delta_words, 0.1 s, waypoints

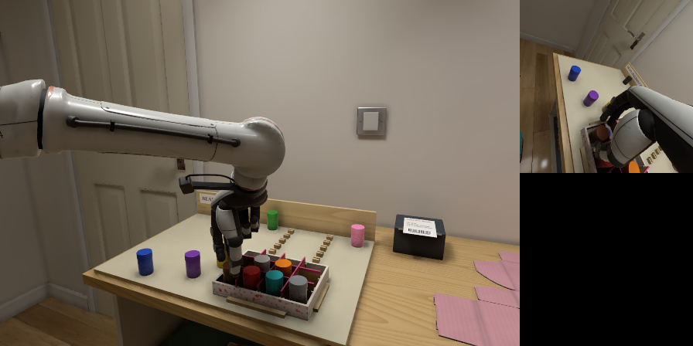R -71 324 611, 0 100 0, -33 0 94, 47, tips 22 31 176, 34 99 178, 9 100 178, -14 57 93, -30 55 83. Base. Camera 410, -1 22 98, 100 2 0

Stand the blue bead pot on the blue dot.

R left 54 up 22 away 21 ccw 8 close 1t499502500i500501500m500501500r500500500l500500501 B500500500
